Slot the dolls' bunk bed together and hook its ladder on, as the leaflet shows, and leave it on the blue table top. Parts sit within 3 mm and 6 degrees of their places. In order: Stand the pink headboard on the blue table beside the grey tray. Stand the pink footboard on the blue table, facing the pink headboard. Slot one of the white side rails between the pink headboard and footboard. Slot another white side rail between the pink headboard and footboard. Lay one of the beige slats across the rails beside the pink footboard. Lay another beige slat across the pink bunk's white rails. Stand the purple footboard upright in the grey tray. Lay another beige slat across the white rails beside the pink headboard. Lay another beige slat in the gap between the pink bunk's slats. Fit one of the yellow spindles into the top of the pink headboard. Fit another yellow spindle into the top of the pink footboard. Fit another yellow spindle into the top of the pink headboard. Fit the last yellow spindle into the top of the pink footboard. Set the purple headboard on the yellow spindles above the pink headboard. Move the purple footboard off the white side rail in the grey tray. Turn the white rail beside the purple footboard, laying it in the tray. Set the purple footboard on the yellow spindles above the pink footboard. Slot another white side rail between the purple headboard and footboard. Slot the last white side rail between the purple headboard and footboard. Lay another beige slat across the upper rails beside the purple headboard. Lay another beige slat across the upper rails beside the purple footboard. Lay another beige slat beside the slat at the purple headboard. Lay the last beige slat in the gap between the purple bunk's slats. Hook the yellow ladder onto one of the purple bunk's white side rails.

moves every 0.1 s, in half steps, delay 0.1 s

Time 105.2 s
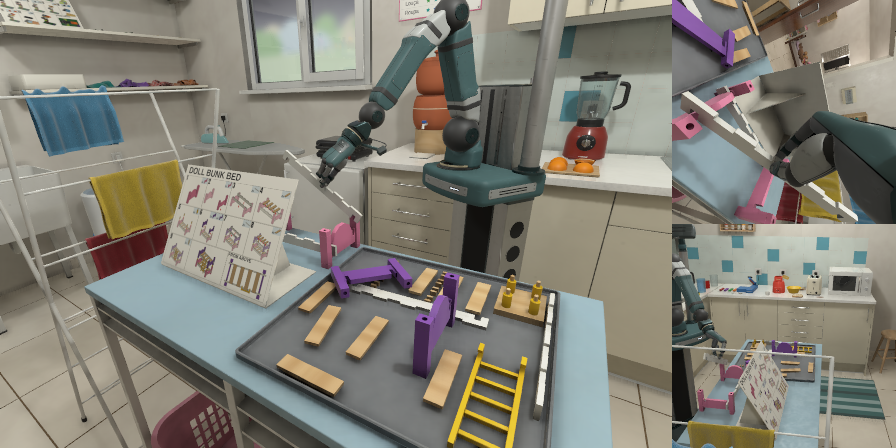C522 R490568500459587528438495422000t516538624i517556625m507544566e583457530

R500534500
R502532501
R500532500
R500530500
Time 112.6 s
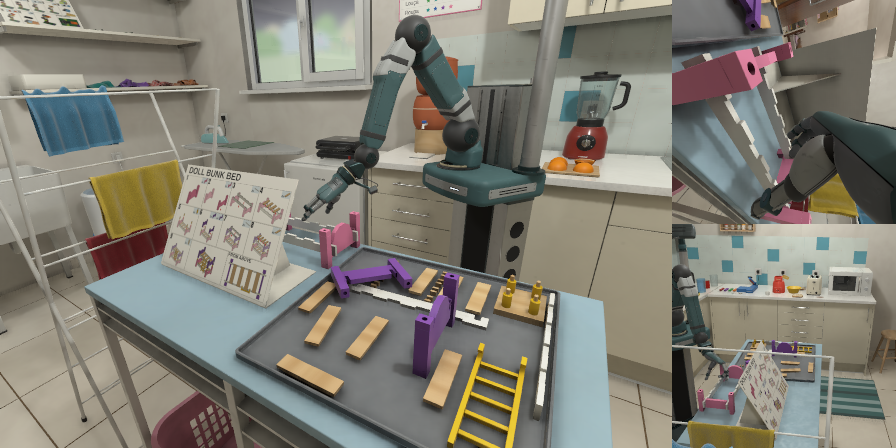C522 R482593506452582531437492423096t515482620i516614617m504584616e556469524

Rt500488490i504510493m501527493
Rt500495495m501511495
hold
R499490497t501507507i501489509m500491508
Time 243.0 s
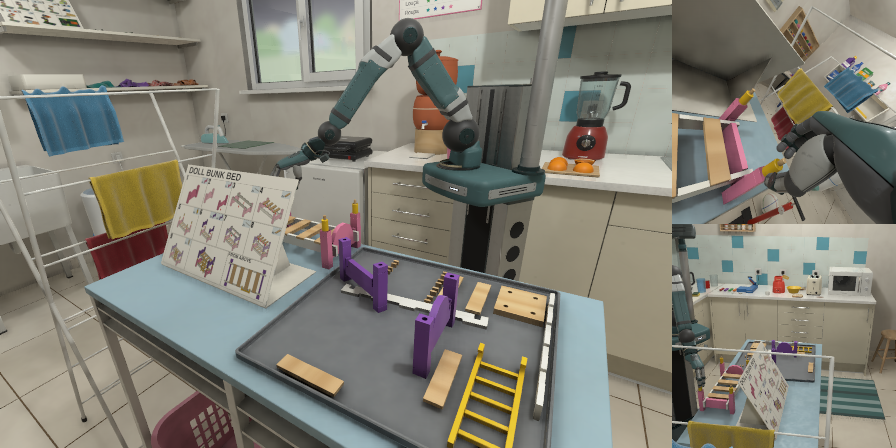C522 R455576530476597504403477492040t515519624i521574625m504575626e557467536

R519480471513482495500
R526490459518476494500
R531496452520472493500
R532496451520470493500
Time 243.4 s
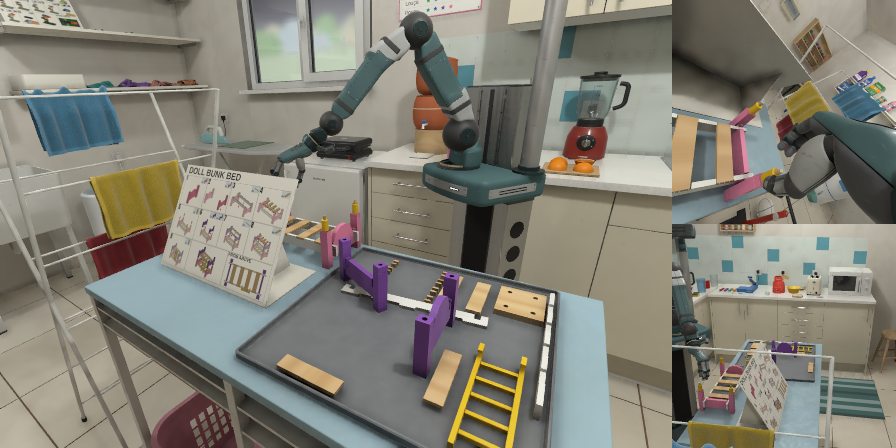C522 R460572523479597511405482475042t515518624i521575625m504576626e562465533

R532496451518470493500
R532496451518470493500
R530496450519470495500
R532496451519470495500
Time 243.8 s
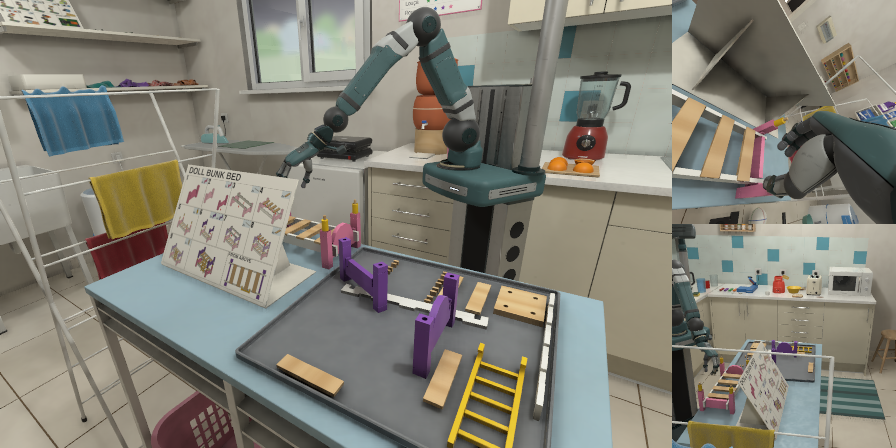C522 R467571514479595521413492452042t515518624i521575625m504576626e566463530

R532496451518470494500
R532494451518468494500
R531496452519468497500
R531496452517468496500
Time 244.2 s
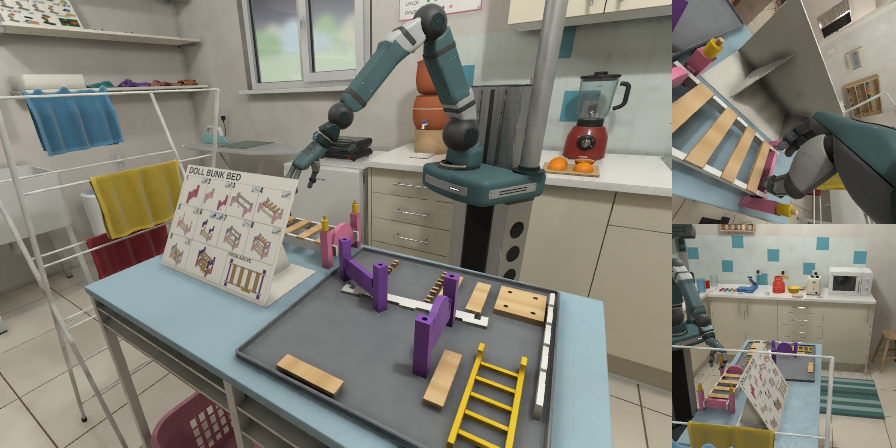C522 R473570505477593529425502434042t515518624i521575625m504576626e569462528

R533496453517468496500
R533498453517468496500
R532498455516468498500
R530498454516468498500
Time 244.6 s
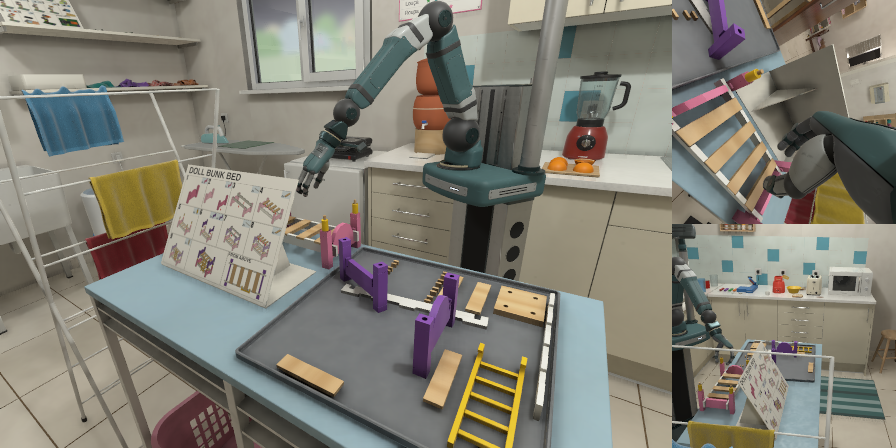C522 R481569494470589535446515417042t515518624i521575625m504576626e573461526

R532498455516468498500
R532498455516468498500
R532498455514468497500
R532498455516468498500
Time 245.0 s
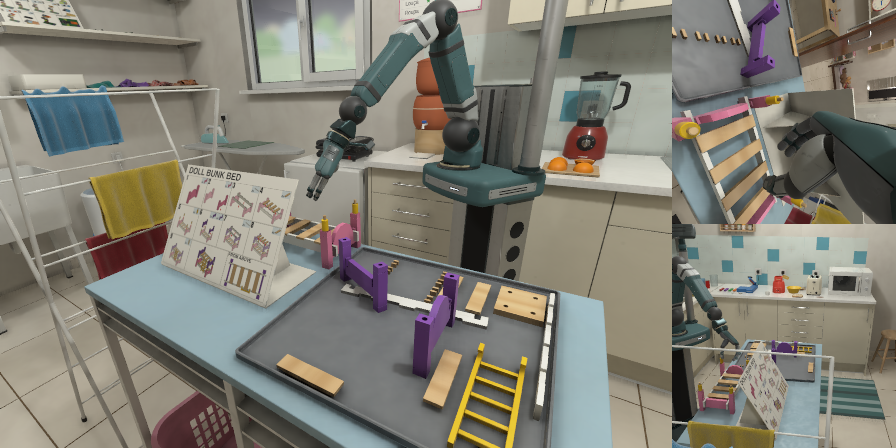C522 R486569486463585537465525410042t515518624i521575625m504576626e575460524

R532500455515466500500
R532500455513466499500
R533500458513468499500
R533500458513466499500
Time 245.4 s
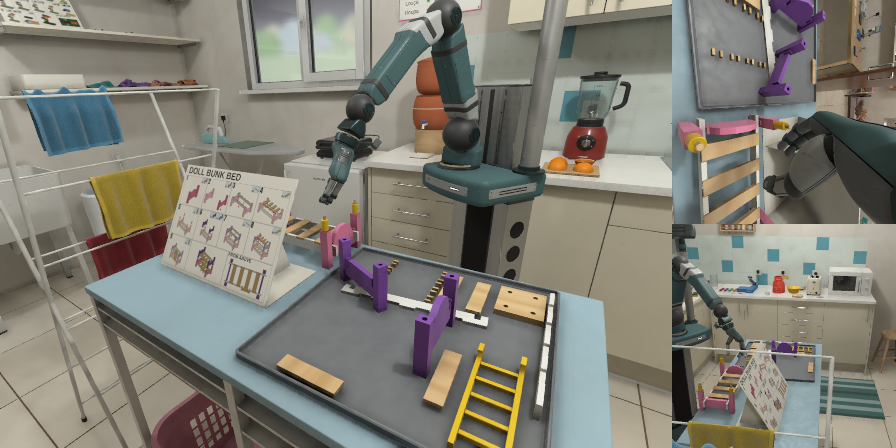C522 R493568477454581536489535407042t515518624i521575625m504576626e576460521

R531500457513466499500
R531502457513466499500
R533502458513466501500
R531500463511468500500
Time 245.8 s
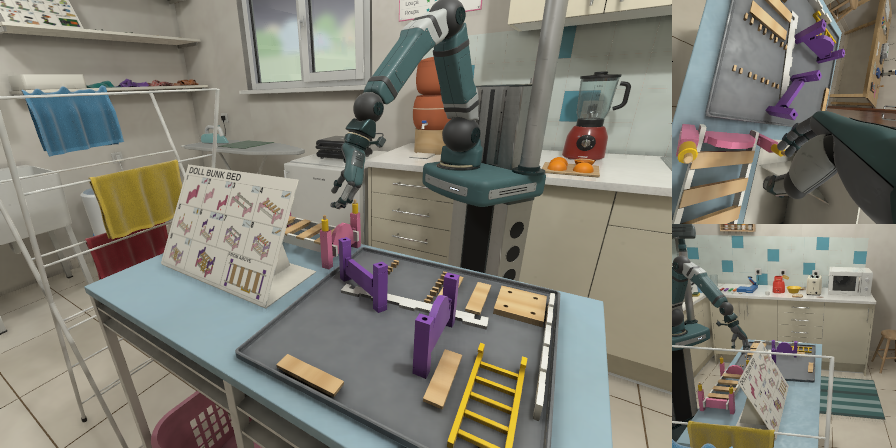C522 R499568468445577532513545412042t515518624i521575625m504576626e578461519

R519500476506482501500
R507500490
R501500498500500500500
hold
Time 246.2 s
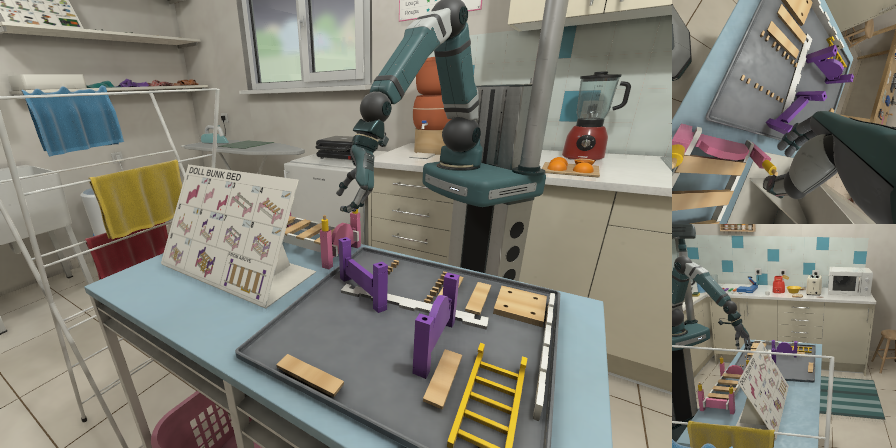C522 R503568462440575527525550417042t515518624i521575625m504576626e578461517

R503500497500498500500
R514500482506486501500
R525500467511472500500
R530502461513466501500
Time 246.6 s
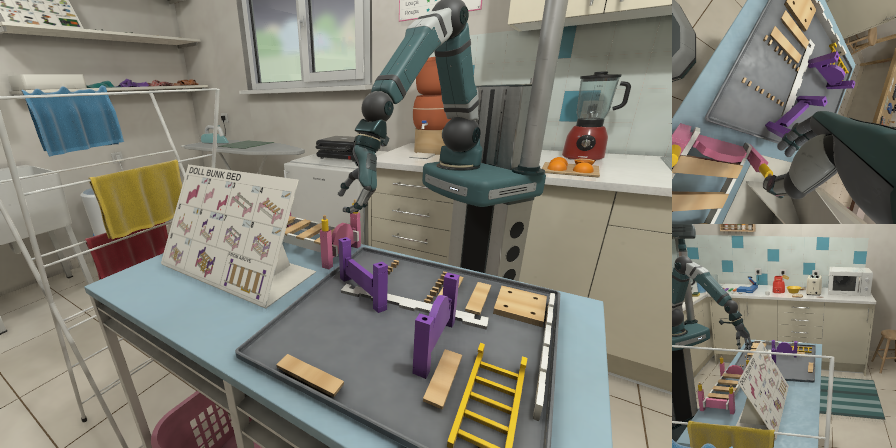C522 R505568460438574524532552421042t515518624i521575625m504576626e578461516

R530504461513466501500
R532504461513466501500
R532502459510466502500
R532502459510466502500
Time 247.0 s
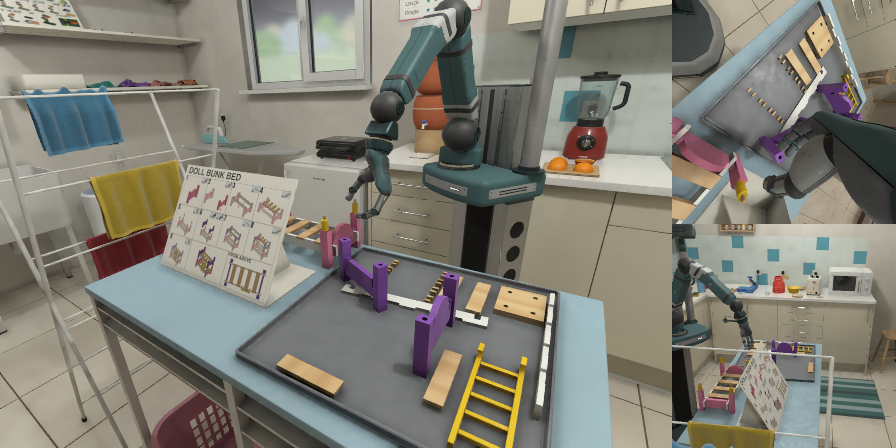C522 R511569451432572514550560437042t515518624i521575625m504576626e579462513

R531502459513464501500
R531504459513464501500
R532504459511466500500
R532504459510466502500
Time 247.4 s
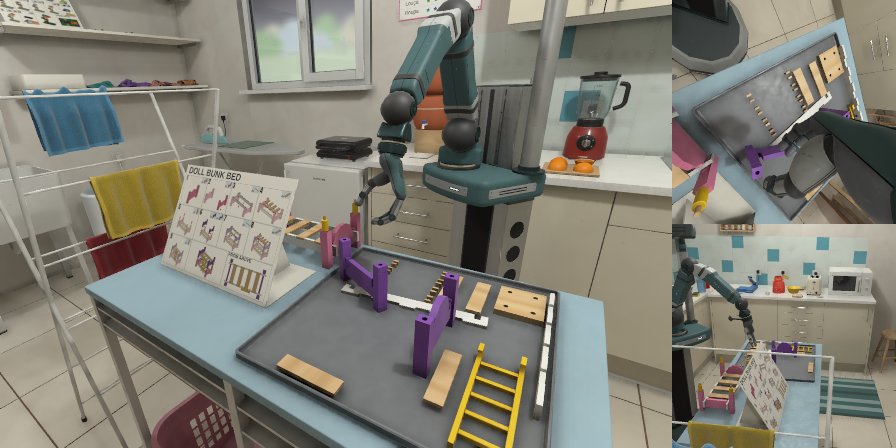C522 R517569441429571501564565458042t515518624i521575625m504576626e579463509

R531504459510466502500
R531504459511464500500
R531506459510464502500
R532506459508466501500
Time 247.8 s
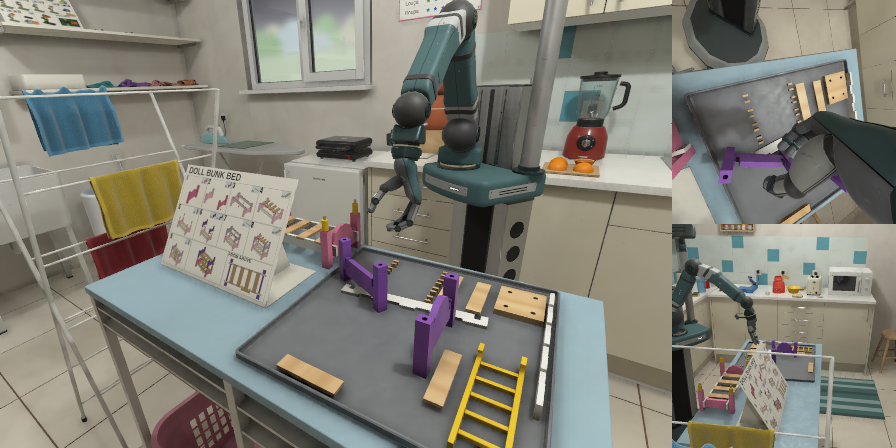C522 R525571431430570486572568485042t515518624i521575625m504576626e580466502

R532504459509466499500
R531506459511464500500
R531506459509464499500
R531506457509466499500
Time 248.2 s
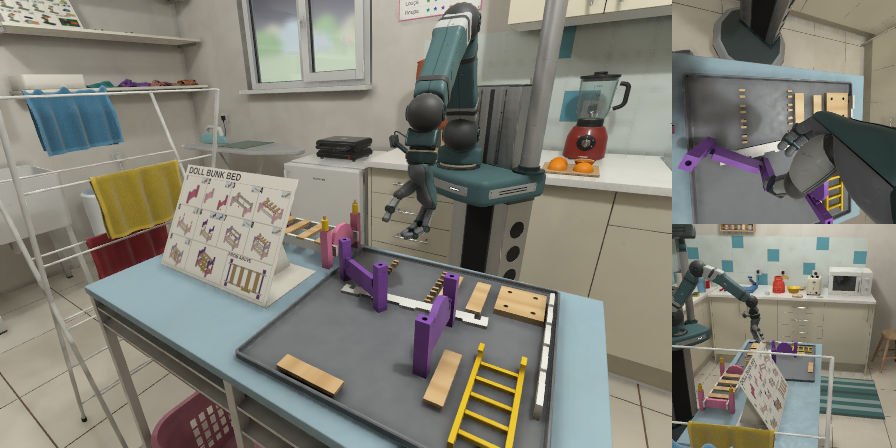C522 R531572422435572475572569507042t515518624i521575625m504576626e580468498

R530506456508466501500
R530506456508464501500
R531506459509464499500
R531506459509464499500
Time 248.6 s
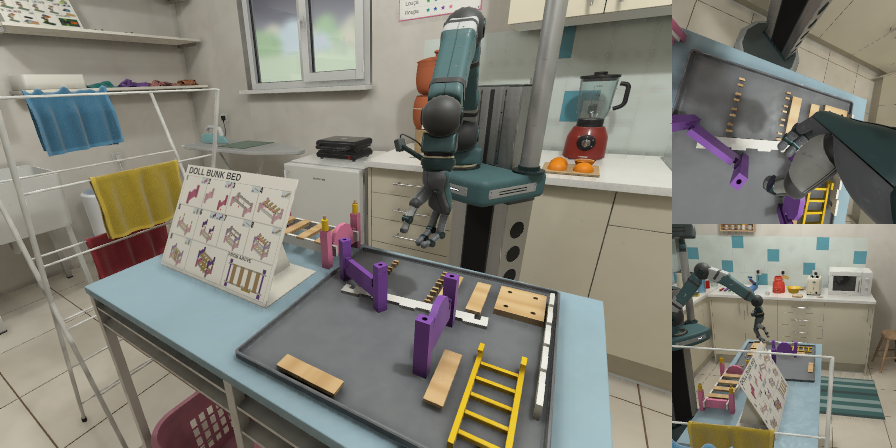C522 R538573412443574463567567531042t515518624i521575625m504576626e581471491

R530506456509464499500
R530506454509466499500
R530506454507466499500
R526506459507468499500
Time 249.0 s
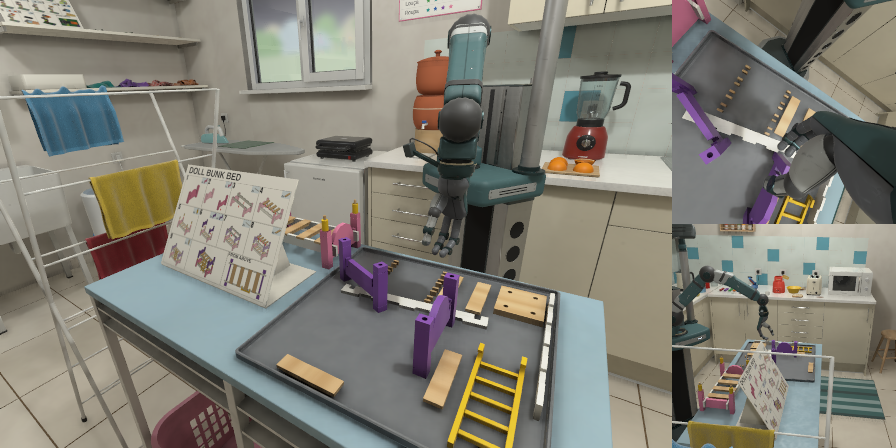C522 R545574402455577455557564552042t515518624i521575625m504576626e582476484

R525506463507470499500
R519504471504478500500
R512502481503486499500
R506500492
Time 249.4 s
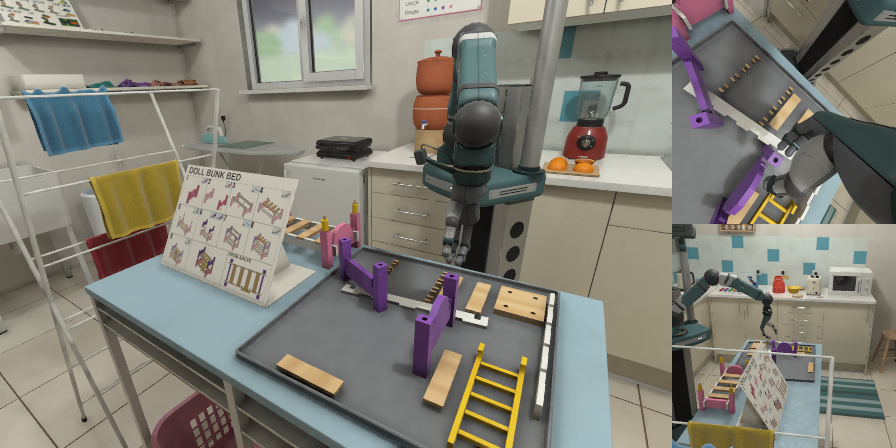C522 R551576394466580450545560566042t515518624i521575625m504576626e583482477

R501500498500498500500
hold
R499500502
R499504502
R500522500
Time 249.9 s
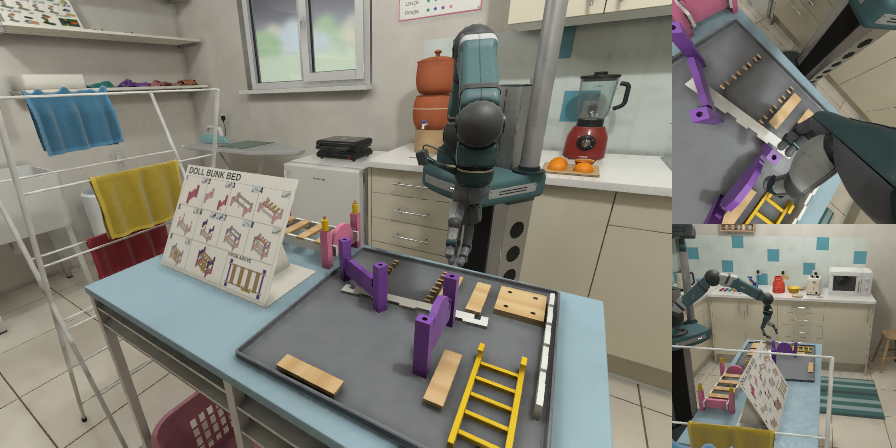C522 R551576394466580450544560566042t515518624i521575625m504576626e583482477

R502540501
R502550501
R499552502
R499542502
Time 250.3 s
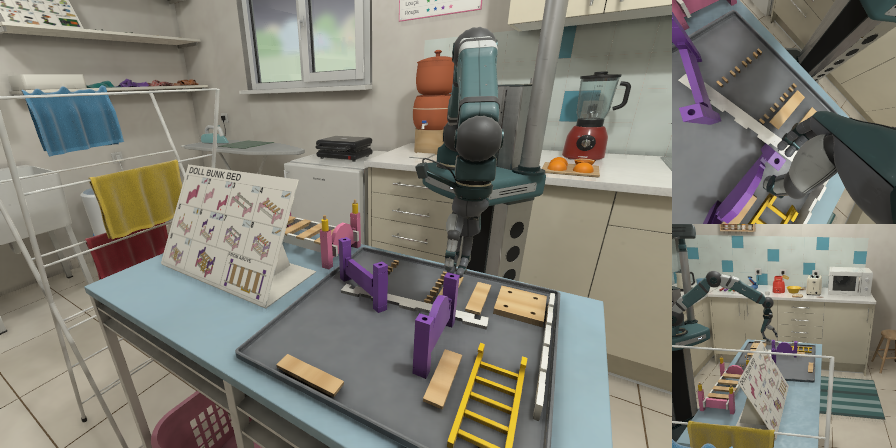C522 R551585394466580450545560566042t515518624i521575625m504576626e582486474

R500528500
R500514500
R500504500
hold
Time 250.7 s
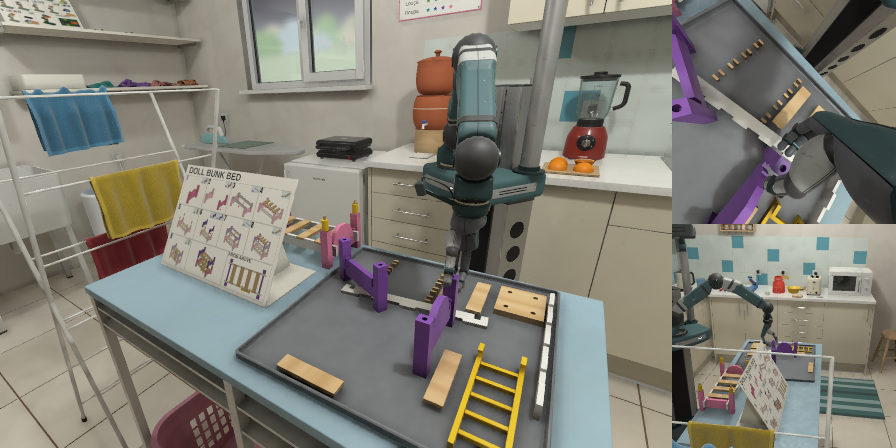C522 R551590394466580450545560566042t515518624i521575625m504576626e582487473

hold
Rt500506500i500496500m500494500
hold
Rt500506500i500496500m500494500
Rt500505500i500496500m500494500
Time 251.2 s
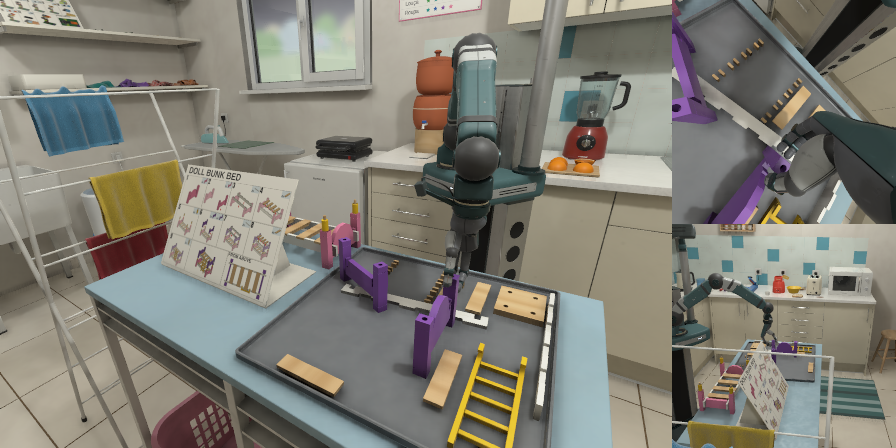C522 R551590394466580450545560566033t515523624i521572625m504570626e582488473

Rt500499500i500496500m500494500
Rt500499500i500496501m500499500
Ri500496500
Ri500495500
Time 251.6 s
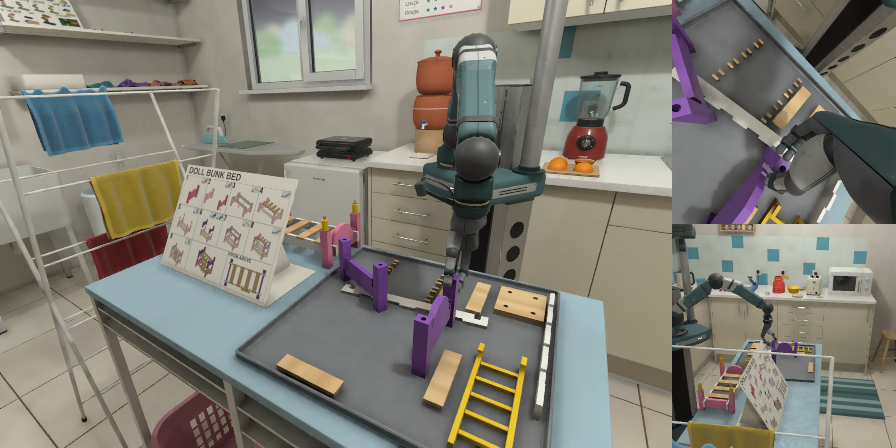C522 R551590394466580450545560566030t515522625i521567626m504568626e582488473

Rt501505499i500497499m500497499
Rt501512497i500494498m500495498
Rt502517496i499491497m500493498
Rt501517496i499490497
Rt501514497
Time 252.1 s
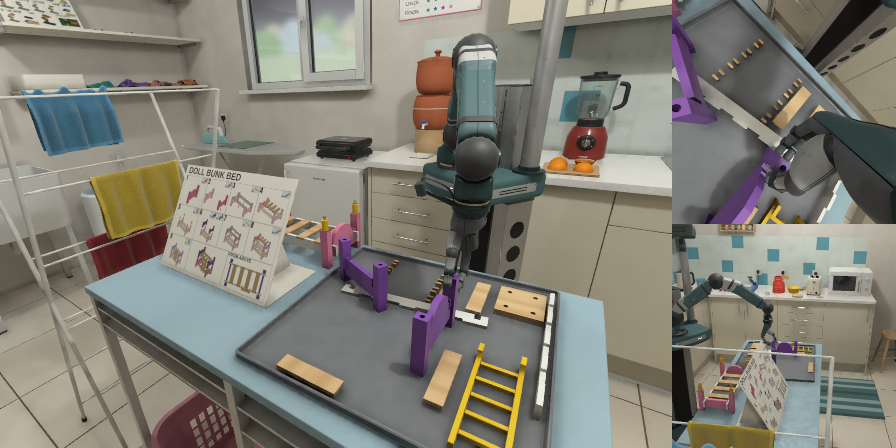C522 R551590394466580450545560566025t515526624i521565625m504566625e582488473

Ri500490497m501494498
Rt500511497
Rt500512497
hold
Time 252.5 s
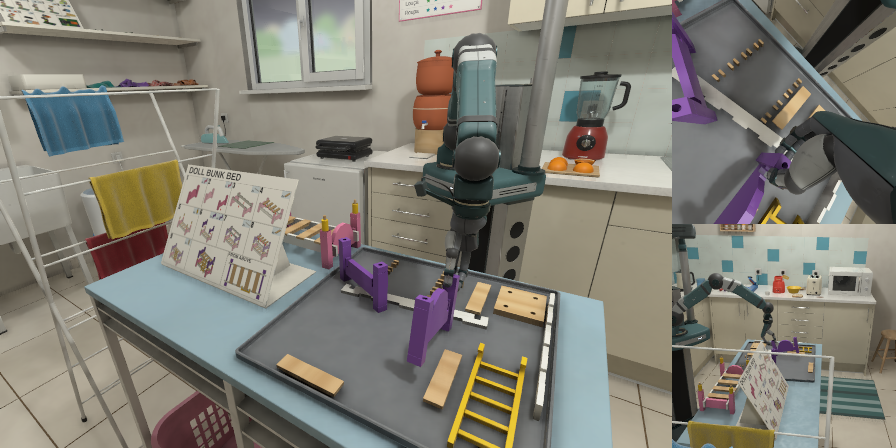C522 R551590394466580450545560566019t516529624i521563625m504563625e582488473

Rt502512497
hold
hold
hold
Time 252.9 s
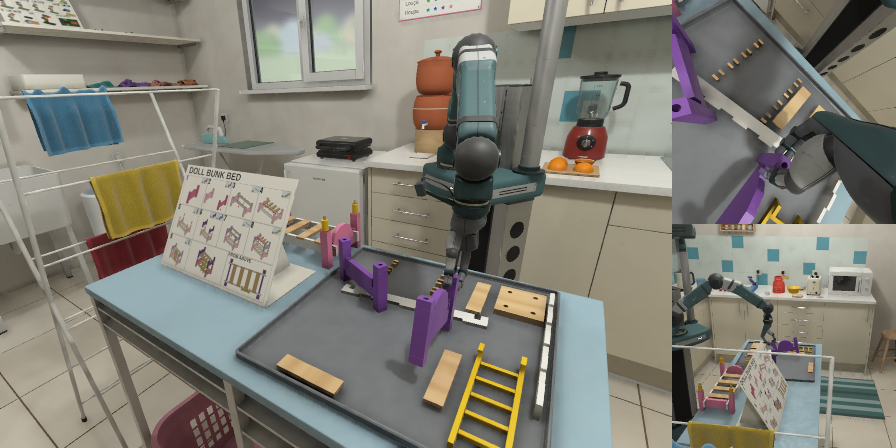C522 R551590394466580450545560566019t516529624i521563625m505563625e582488473

Rt501512497
Rt500512497
hold
hold
hold
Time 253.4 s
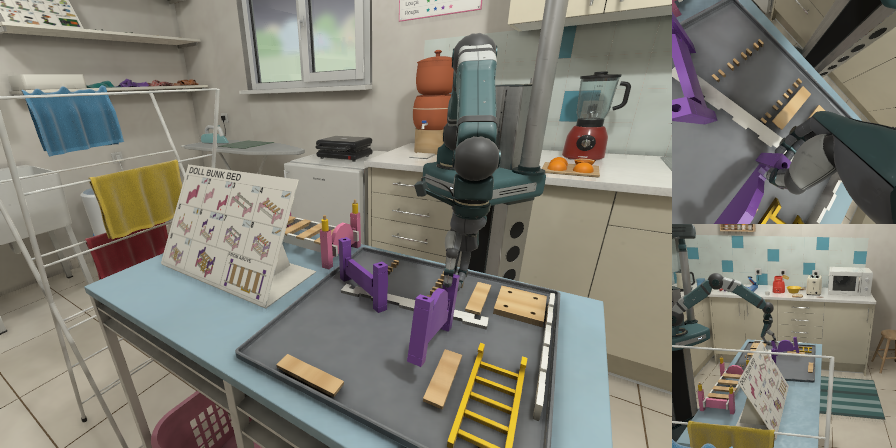C522 R551590394466580450545560566019t516529624i521563625m505563625e582488473

hold
R500486500500504500500
R500474500500512500500
R499472497497520501500
R499476497497528501500
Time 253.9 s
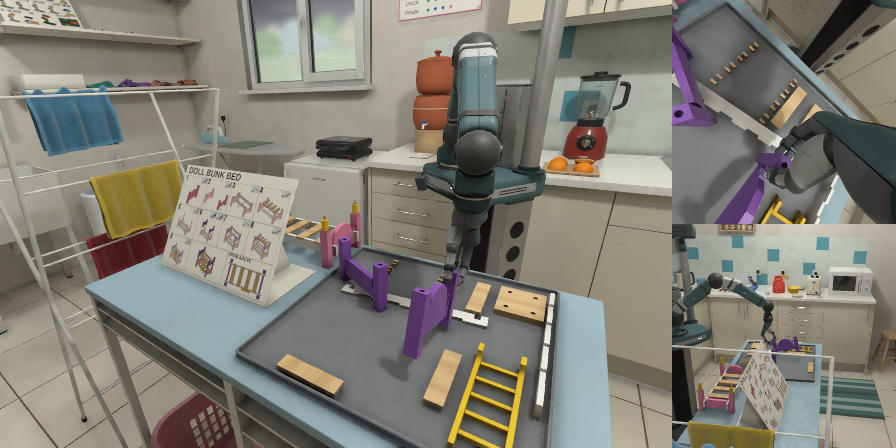C522 R551587394463580452549560563019t516529624i521563625m505563625e582487473

R497478497500532500500
R497476497500534500500
R497476497500536500500
R497476497500536500500
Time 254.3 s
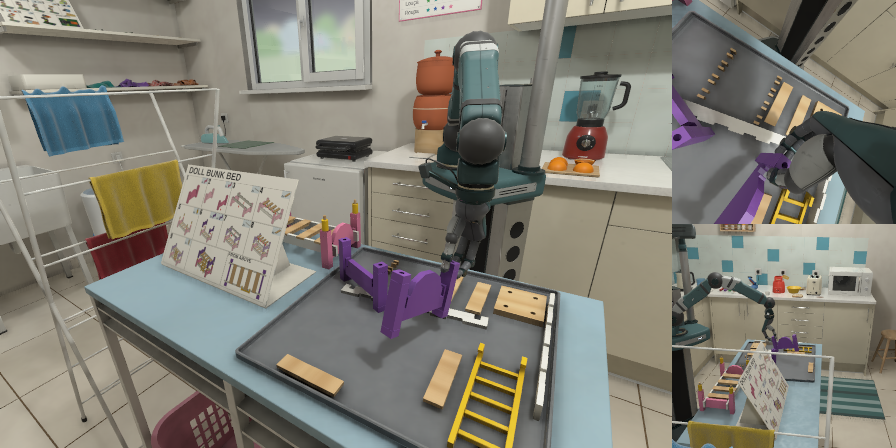C522 R550582394453580463563560549019t516529624i521563625m505563625e582486474

R497478497500534500500
R497476497500534500500
R497478497500534500500
R495480496499534502500
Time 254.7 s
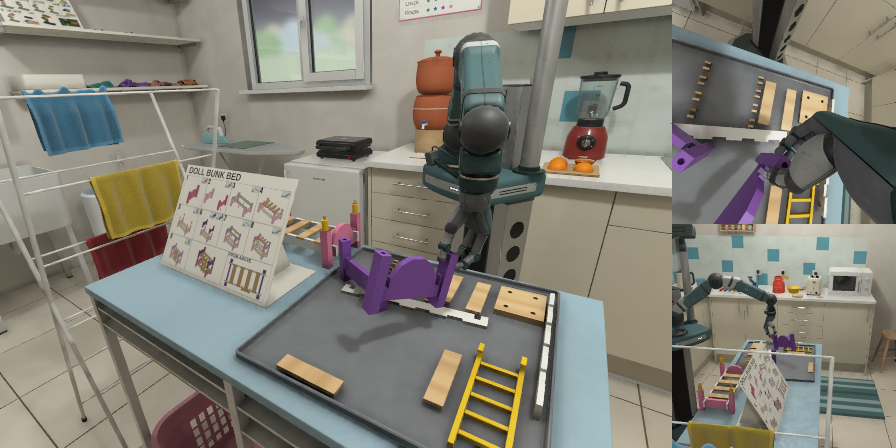C522 R549577393445580477574560531019t516529624i521563625m505563625e582487473

R496482494497536501500
R495484496500536500500
R495486496500534500500
R495488496500534500500
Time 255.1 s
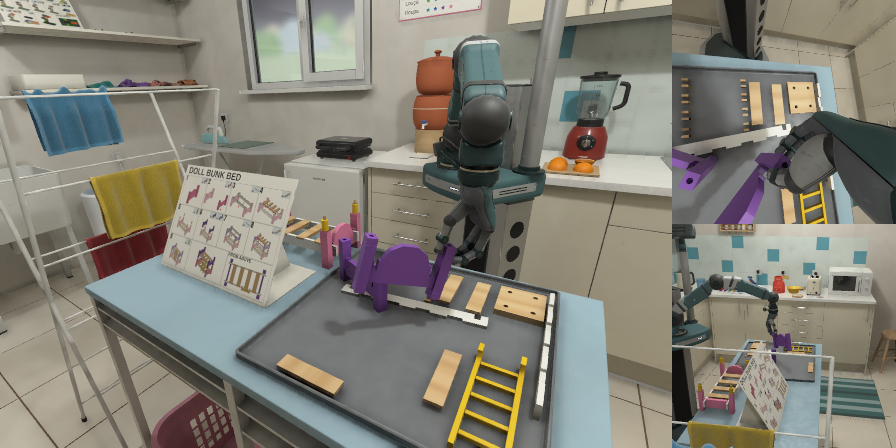C522 R548573393440580493579560510019t516529624i521563625m505563625e582489472

R495488496500534500500
R495490496500534500500
R495494496499536502500
R495494496499536502500
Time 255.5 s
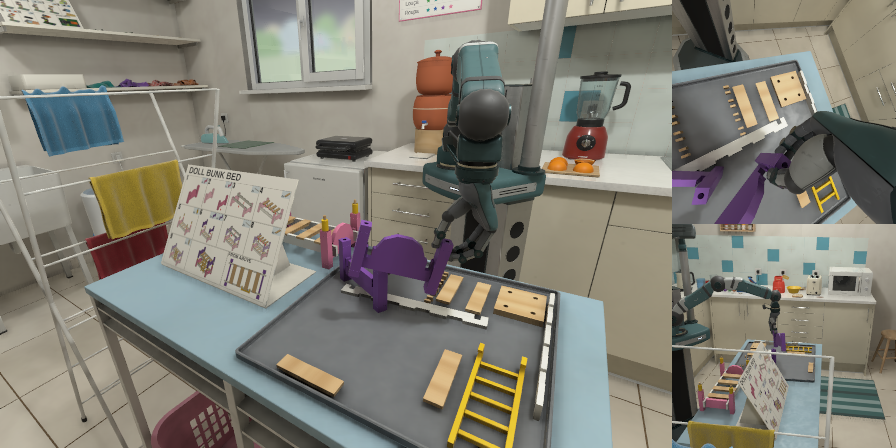C522 R547571392440580509579560489018t516529624i521562625m505563625e581491470

R495496496500534500500
R495498496500534500500
R495500496500534500500
R495500496499534502500
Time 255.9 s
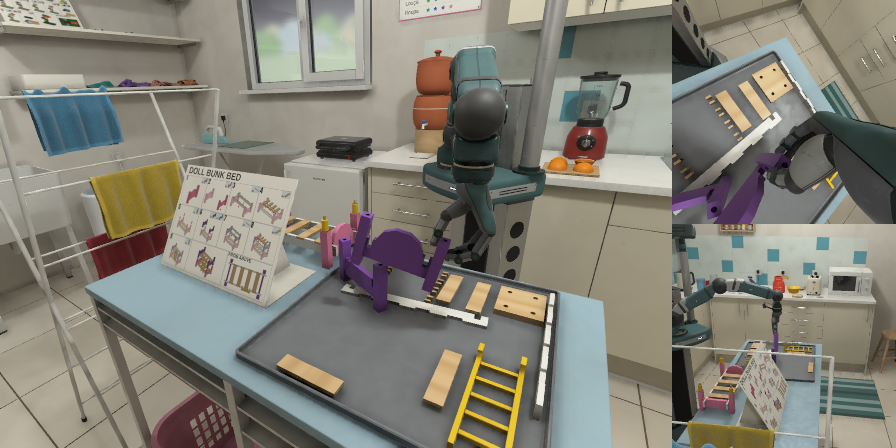C522 R546570392445580524573560468018t516529624i521562625m505563625e579494468

R495502496500534500500
R493504495500536500500
R493506497500536500500
R493506497500534500500
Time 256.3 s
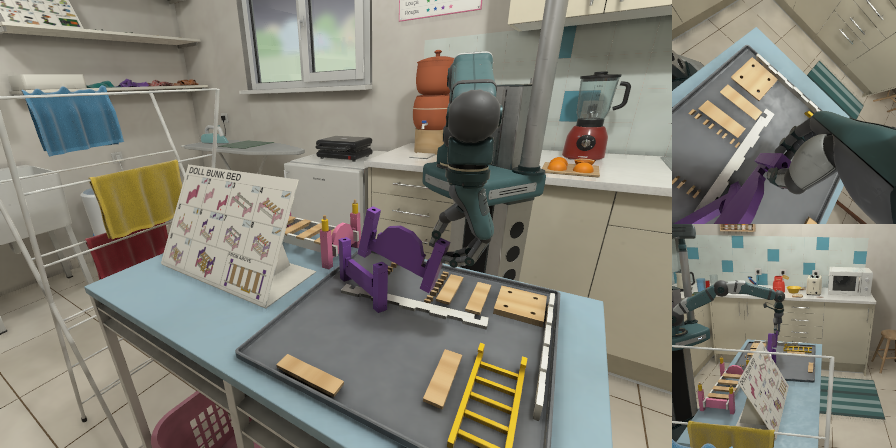C522 R545571391453580538562560450019t516529624i521562625m505563625e578498467

R493508497500534500500
R493510497500534500500
R493512497500536500500
R494514498500536500500
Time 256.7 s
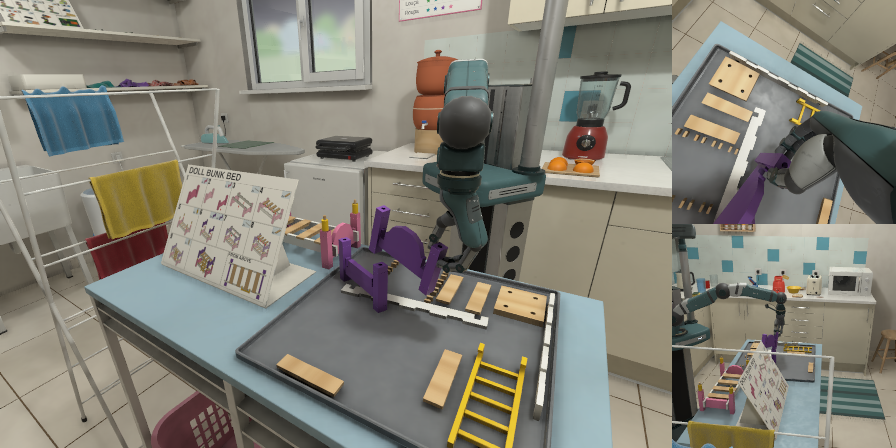C522 R544573391465580549546560435018t516529624i521562625m505563625e576502465

R494514498500534500500
R493514497499534502500
R492516499500534500500
R492514499500534500500
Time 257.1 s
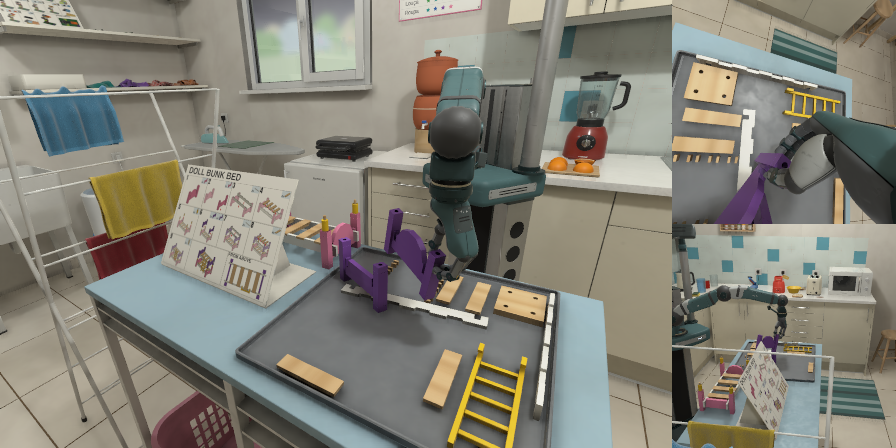C522 R543577391480580557527560425018t516529624i521562625m505563625e574505464

R493516497500534500500
R493518497500534500500
R494522499500530500500
R496526500500526500500
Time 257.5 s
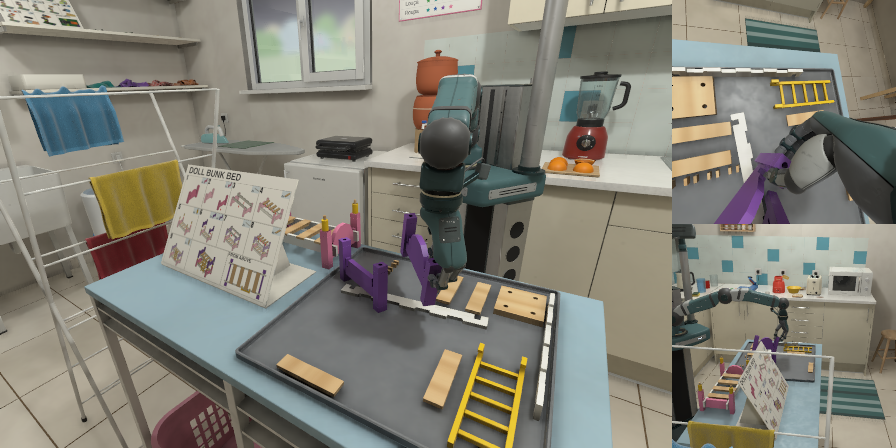C522 R542581390496580560505560420018t516529624i521562625m505563625e572509463

R497532501500516500500
R497532501500506500500
R499518502
R500504500
